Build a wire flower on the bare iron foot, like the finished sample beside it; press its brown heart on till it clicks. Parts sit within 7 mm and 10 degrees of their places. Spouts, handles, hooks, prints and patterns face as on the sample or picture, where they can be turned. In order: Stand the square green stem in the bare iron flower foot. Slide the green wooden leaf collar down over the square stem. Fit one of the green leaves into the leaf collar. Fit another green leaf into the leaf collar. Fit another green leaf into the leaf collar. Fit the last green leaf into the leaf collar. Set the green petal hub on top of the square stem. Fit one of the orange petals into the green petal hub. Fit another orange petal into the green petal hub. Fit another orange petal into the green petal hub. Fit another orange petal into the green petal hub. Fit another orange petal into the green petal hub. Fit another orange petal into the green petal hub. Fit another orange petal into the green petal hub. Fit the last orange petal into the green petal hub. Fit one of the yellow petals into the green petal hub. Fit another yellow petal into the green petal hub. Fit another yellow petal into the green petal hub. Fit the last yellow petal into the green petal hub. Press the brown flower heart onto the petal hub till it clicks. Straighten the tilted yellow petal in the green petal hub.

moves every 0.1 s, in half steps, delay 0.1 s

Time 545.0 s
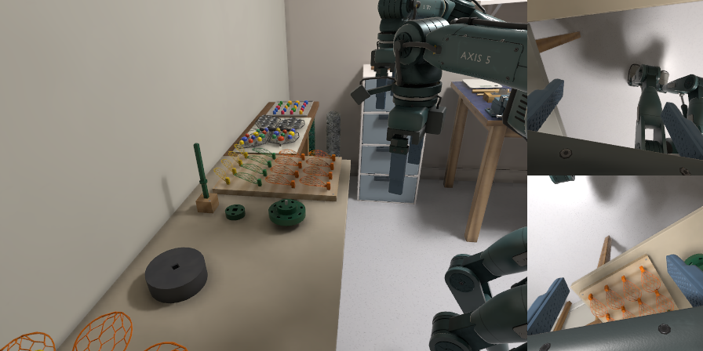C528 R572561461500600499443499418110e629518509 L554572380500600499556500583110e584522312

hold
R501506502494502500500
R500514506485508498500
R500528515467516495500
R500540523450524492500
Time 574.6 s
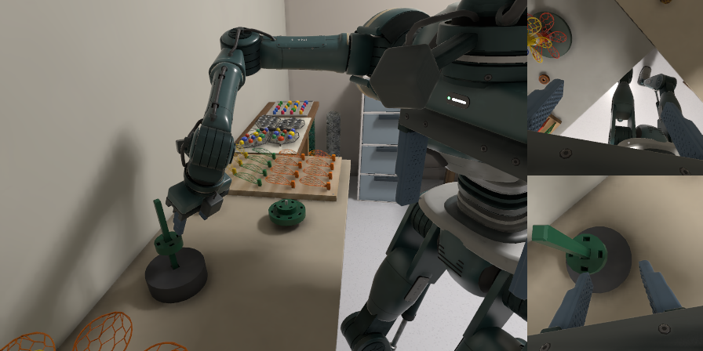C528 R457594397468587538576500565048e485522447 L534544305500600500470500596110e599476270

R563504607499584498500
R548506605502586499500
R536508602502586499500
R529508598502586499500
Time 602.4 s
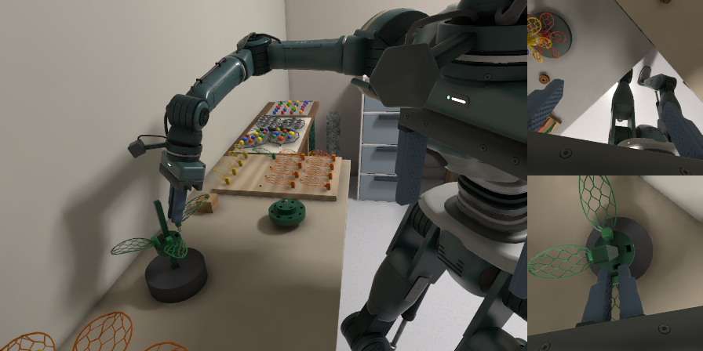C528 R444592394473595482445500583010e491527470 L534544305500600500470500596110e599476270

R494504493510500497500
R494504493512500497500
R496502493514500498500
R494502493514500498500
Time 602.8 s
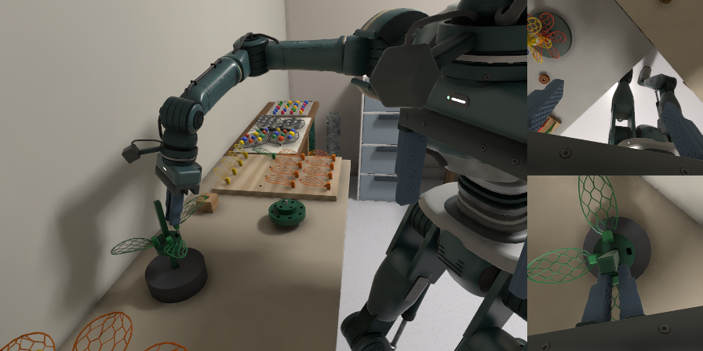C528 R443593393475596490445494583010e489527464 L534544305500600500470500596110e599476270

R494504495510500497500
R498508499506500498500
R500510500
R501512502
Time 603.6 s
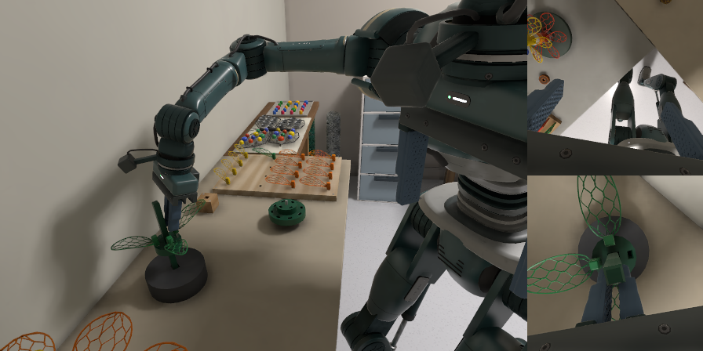C528 R442596392475597495445490583010e488528461 L534544305500600500470500596110e599476270

hold
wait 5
R502504501
R502508501501500498500
R503512503
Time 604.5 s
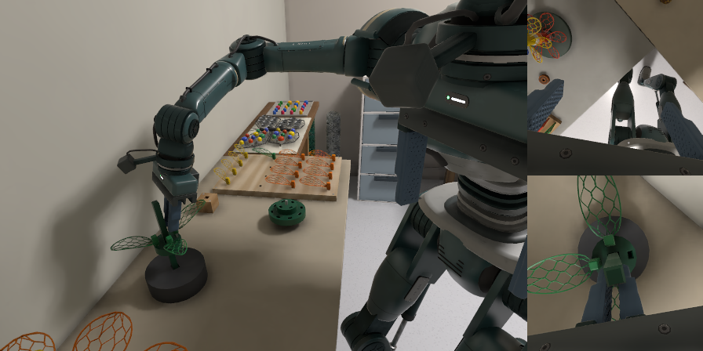C528 R442596392475597495444490583010e488528460 L534544305500600500470500596110e599476270

R503514503
R500500500
R500500500501500498500
hold
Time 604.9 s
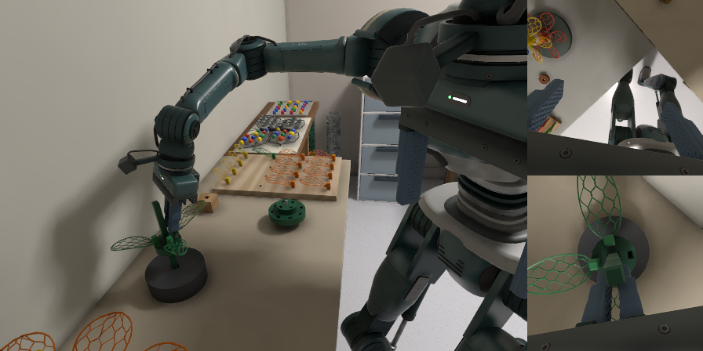C528 R442596392476597495444490583010e488528460 L534544305500600500470500596110e599476270

hold
hold
hold
R502492501
R502484501
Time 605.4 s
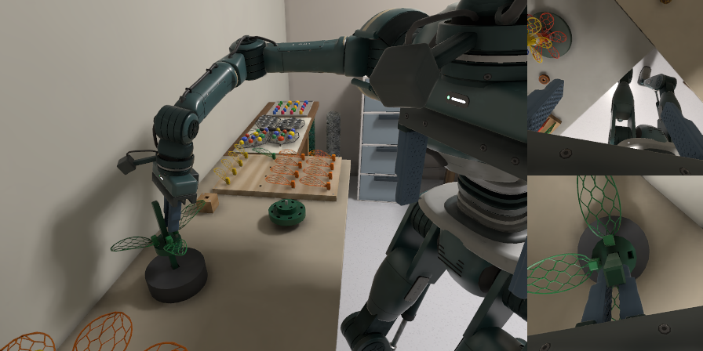C528 R442596392476597495444490583010e488528460 L534544305500600500470500596110e599476270

R502478501501500498500
R501482502
R501490502
hold
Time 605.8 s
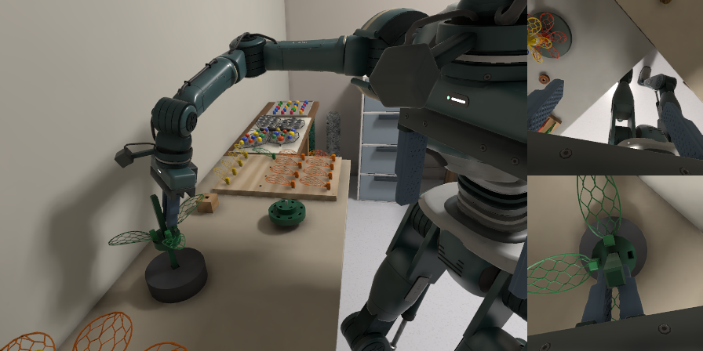C528 R442592392476597495444490583010e488526461 L534544305500600500470500596110e599476270

R502498501
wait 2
R504502499
R506508498504500499500
R506512498
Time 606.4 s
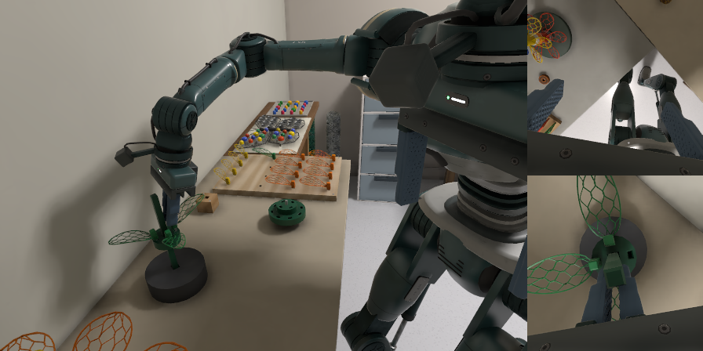C528 R442592392476597495444490583010e488526461 L534544305500600500470500596110e599476270

R504512501503500497500
R503512503
R503512503
R503514503
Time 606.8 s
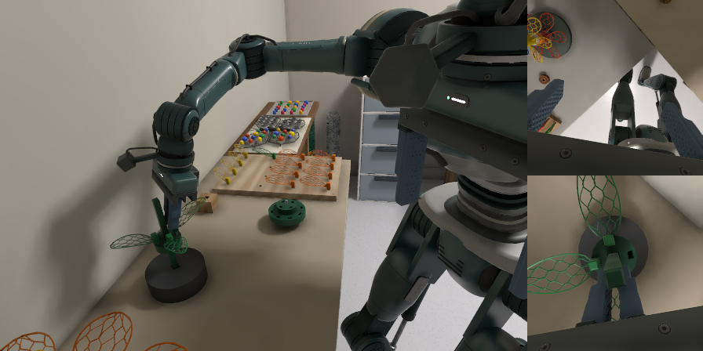C528 R443595392476597496444489582010e488527460 L534544305500600500470500596110e599476270

R504514505
R504516505
R505514503
R500500500501500498500
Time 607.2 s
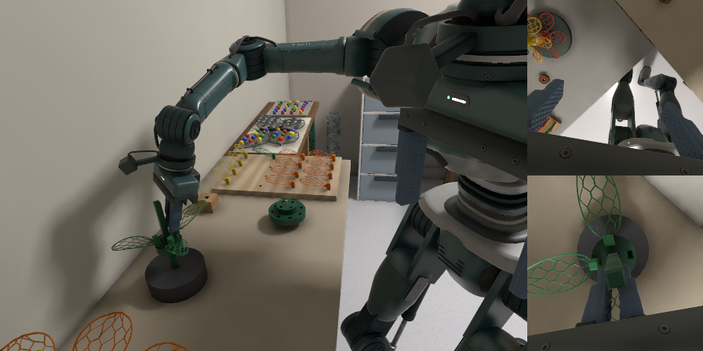C528 R443596393475597496445489582010e488528460 L534544305500600500470500596110e599476270

R502500499
hold
R502500501
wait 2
R504500501
R504504501503498497500
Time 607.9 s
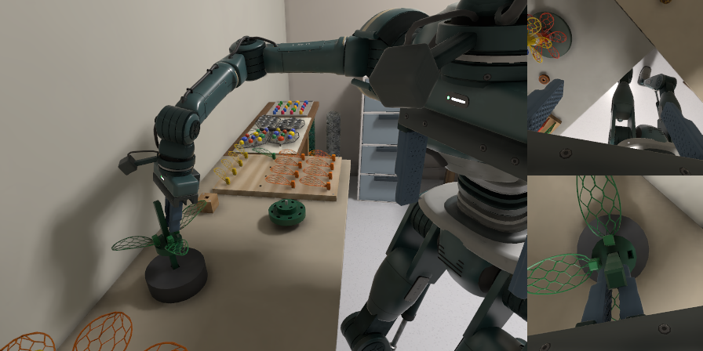C528 R443596393476597496444489582010e488528460 L534544305500600500470500596110e599476270

R504506501
R505510503
R505512503
R500500500501500498500
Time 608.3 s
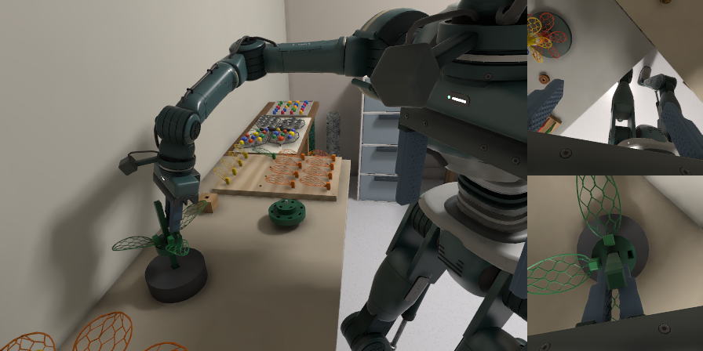C528 R443596392475597497444489582010e488528460 L534544305500600500470500596110e599476270

R500500500
hold
hold
hold
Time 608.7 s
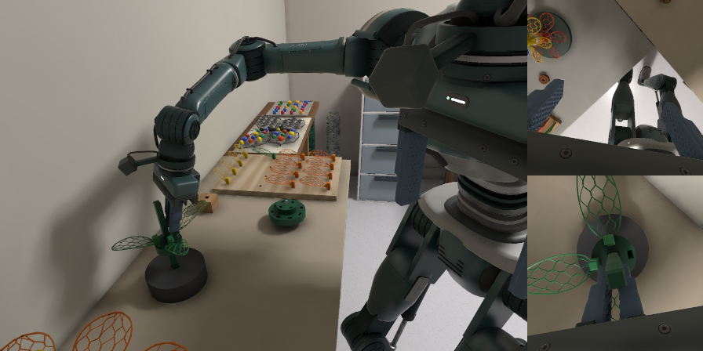C528 R443596392476597497444489582010e488528460 L534544305500600500470500596110e599476270

hold
R502500501501500498507
R504500501
hold
hold
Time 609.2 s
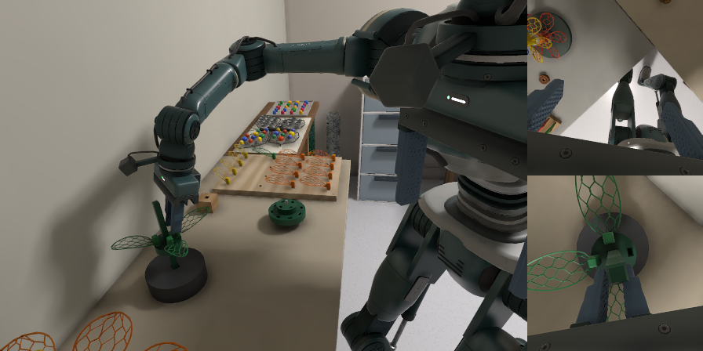C528 R443596393477597497444489582017e488528460 L534544305500600500470500596110e599476270

R500492500
R503472503
R509446510500504500500
R515422516500512500500
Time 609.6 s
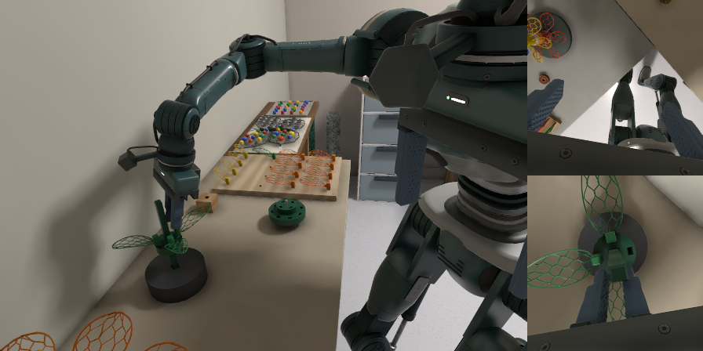C528 R444590394477597498445489583017e488526461 L534544305500600500470500596110e599476270

R523408529498528501531
R535406556498550501500e524456547
R543416583498568501500e536458564
R550440606498578501500
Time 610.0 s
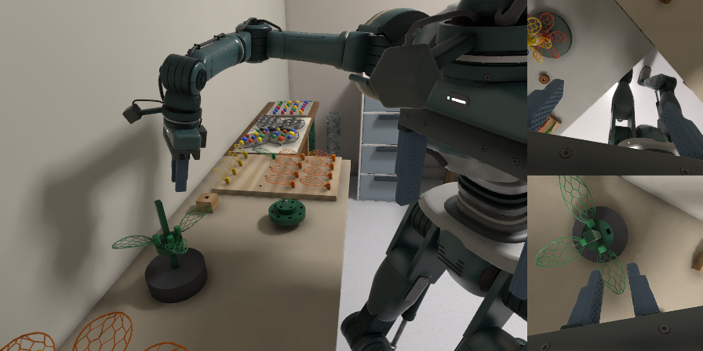C528 R451571404476597504475490596037e493517471 L534544305500600500470500596110e599476270

R551468616498584501500
R548488619499588502500
R545502616499588504500
R543512610499588504500
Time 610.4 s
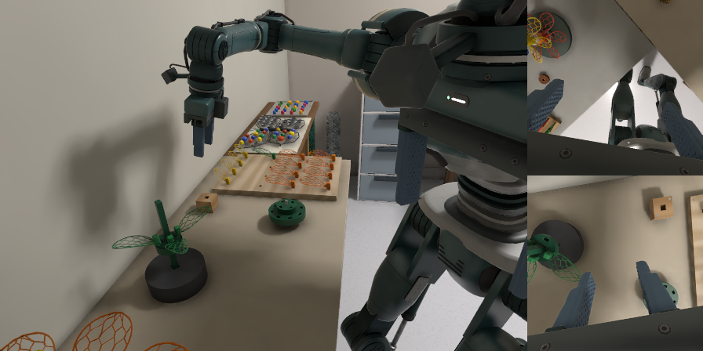C528 R461567426479597514528492596048e501517484 L534544305500600500470500596110e599476270

R542518606501590504500e555516559
R539524603501588504500e552518547
R537528597504586505500e553520547
R539532597503588503500
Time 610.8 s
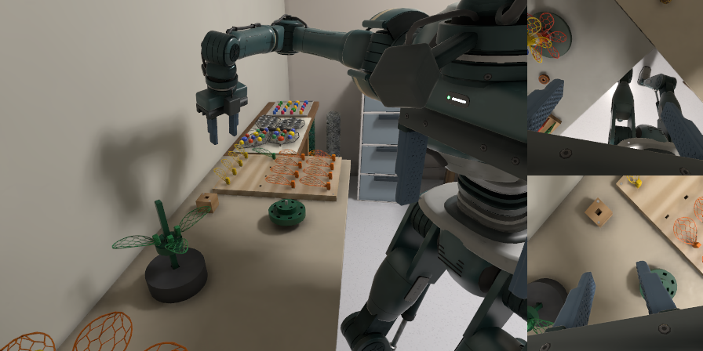C528 R470572450491596526585494553048e516522499 L534544305500600500470500596110e599476270

R536532594503588503500
R535534590505586503500
R535536590505586503500
R535538590505586503500
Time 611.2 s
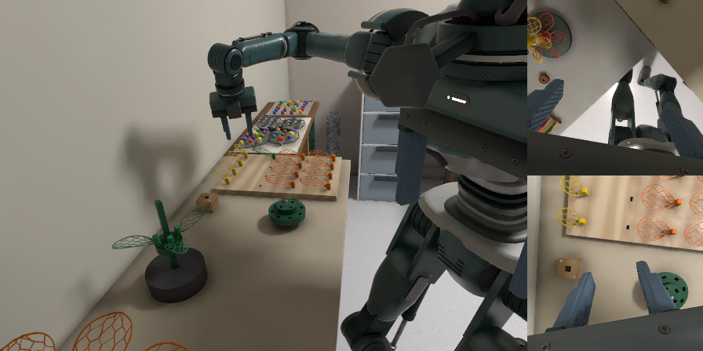C528 R477578467505595529600495499048e524526504 L534544305500600500470500596110e599476270

R535540590505586503500
R534542588506586500500
R534544588506586500500
R533546590506586498500
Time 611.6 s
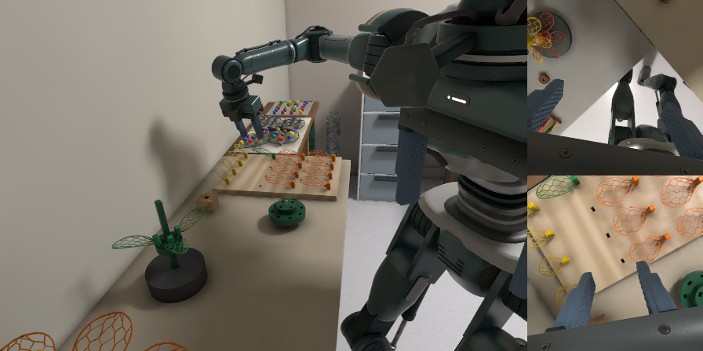C528 R486588488524594523575497433048e538531510 L534544305500600500470500596110e599476270

R535550596504586499500e543512510
R535552598504584499500e540514507
R534556602504584499500e535512506
R533558605504580499500
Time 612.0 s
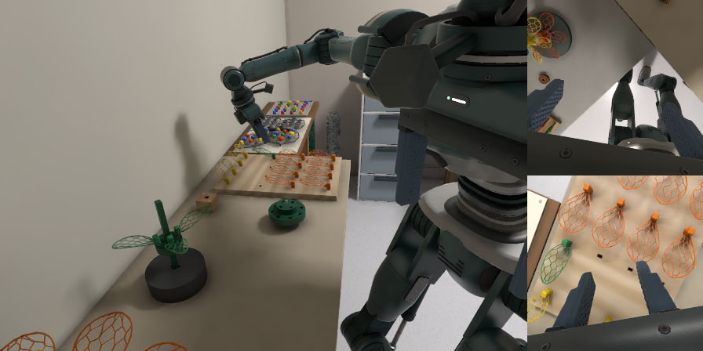C528 R493600509535593506520498402048e546533512 L534544305500600500470500596110e599476270

R533556603504570499500
R527548592504556499500
R519542570502538499500
R511542538502520499500
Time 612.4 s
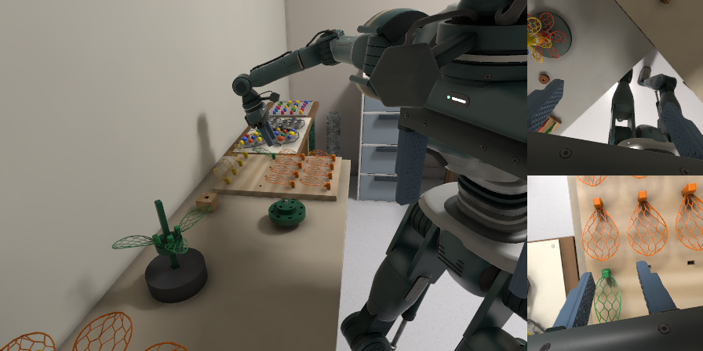C528 R499611528536593491477500403048e545533512 L534544305500600500470500596110e599476270

R501534512
R501518502
hold
R500500500501500502500
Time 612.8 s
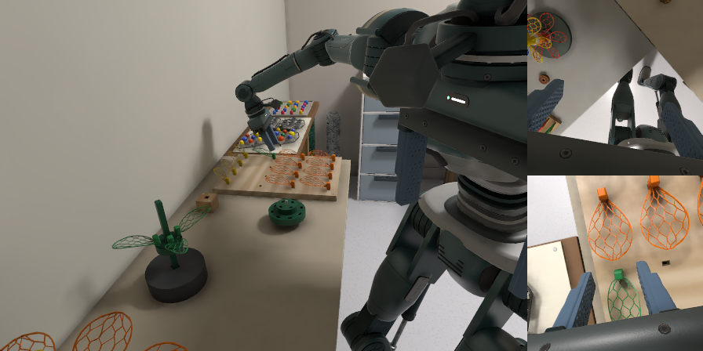C528 R499615530536593491475500403048e543533512 L534544305500600500470500596110e599476270

hold
hold
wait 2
R499500498
hold
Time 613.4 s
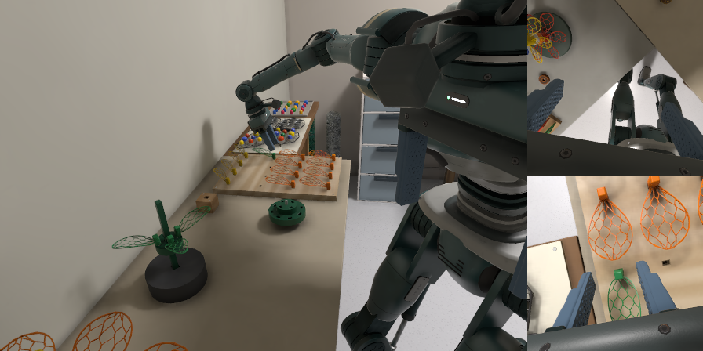C528 R499615530535593491474500403048e543533512 L534544305500600500470500596110e599476270

R499500498
hold
hold
R500512500498500499472
R500524500
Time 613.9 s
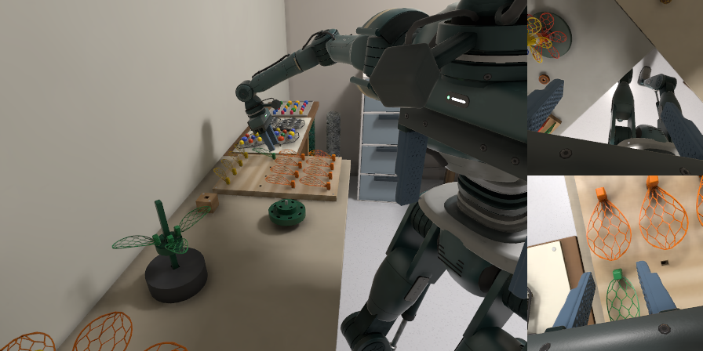C528 R499615530535593491474500403048e543533512 L534544305500600500470500596110e599476270

R500528500
R500524500500502500500
R500522500
R500518500500500500488
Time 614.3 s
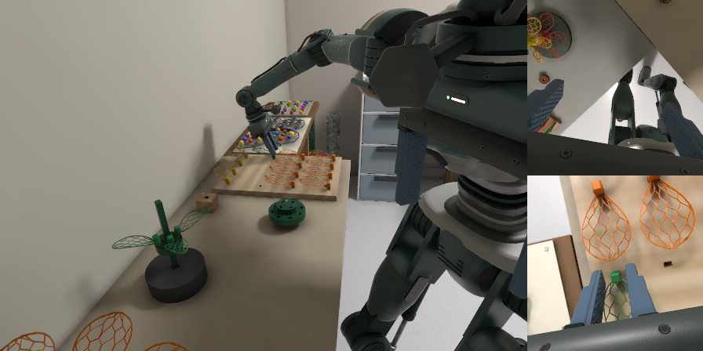C528 R499620530536593490474500403020e540533511 L534544305500600500470500596110e599476270

R500512500
R500504500
hold
R500500500
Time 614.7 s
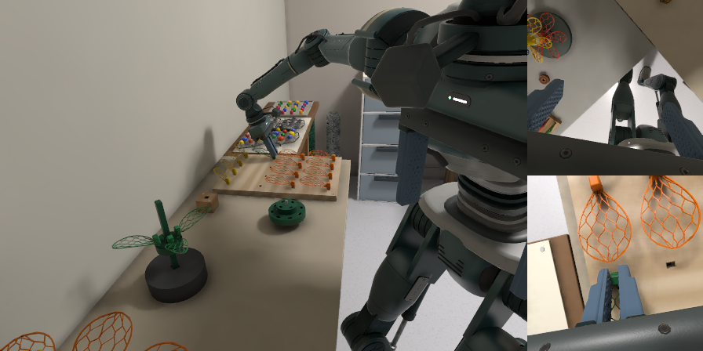C528 R499622530536593490474500403010e538533510 L534544305500600500470500596110e599476270

R500482500
R497464497
R488458474
R476464449
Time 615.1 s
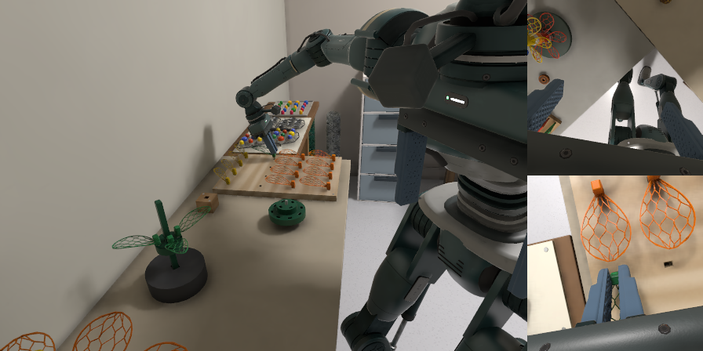C528 R499619529536593490474500403010e540532511 L534544305500600500470500596110e599476270

R462468420
R451466398
R447464384499500502500
R446464382499502502500
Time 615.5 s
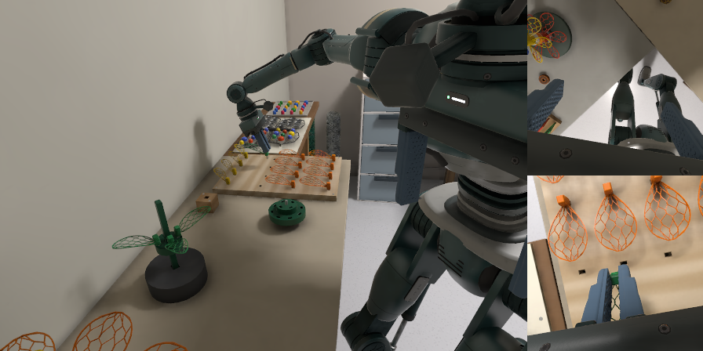C528 R490610511536593490474500403010e539532511 L534544305500600500470500596110e599476270

R446462382501506502500
R444462383501510502500
R446460382499518502500
R446458380499524502500
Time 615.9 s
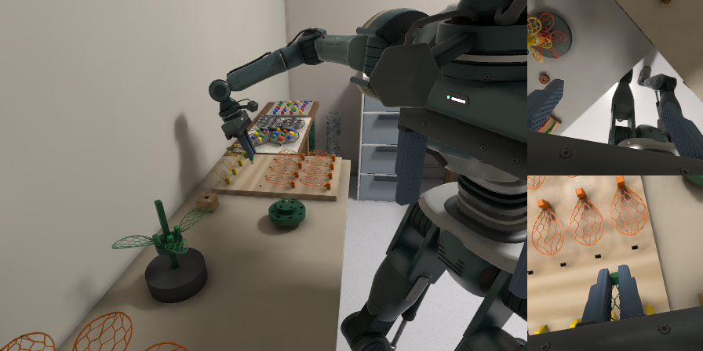C528 R478602486534593489469500405010e528530507 L534544305500600500470500596110e599476270

R446458380501528502500
R444458383501532502500
R444458381501534502500
R444458383501536502500
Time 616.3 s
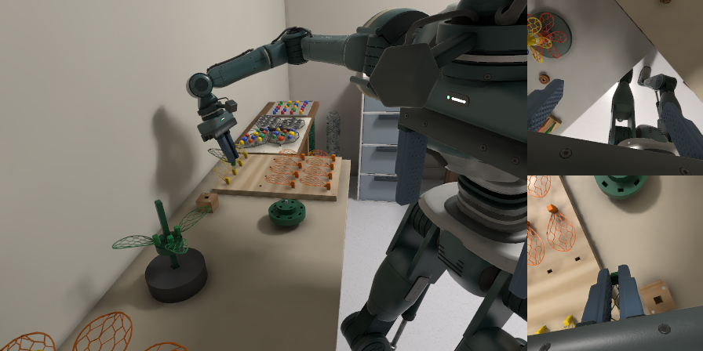C528 R467593461530594483450500413010e515528499 L534544305500600500470500596110e599476270

R444458383501536504500
R444460383501536502500e439478441
R442464382501534502500e438478433
R442466382501530502500e440482426
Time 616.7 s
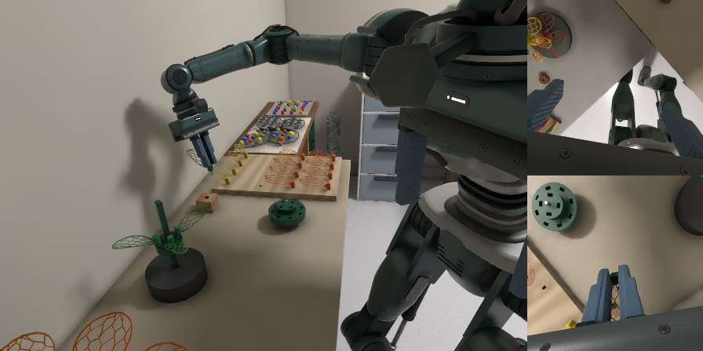C528 R455584436524594477429501429010e502524486 L534544305500600500470500596110e599476270

R441476380501526502500e441486415
R442486382501522502500e445488406
R445504385501514502500e449500398
R452520400e458514400
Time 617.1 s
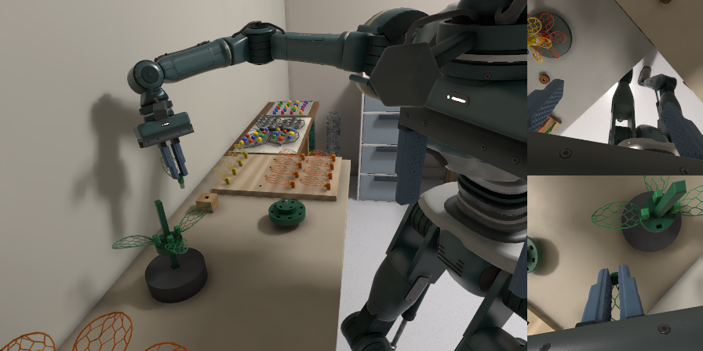C528 R444579413519595474419501442010e493521472 L534544305500600500470500596110e599476270

R468538426498502501500e470518421
R483550455e483522451
R496552480e492526479
R503544491
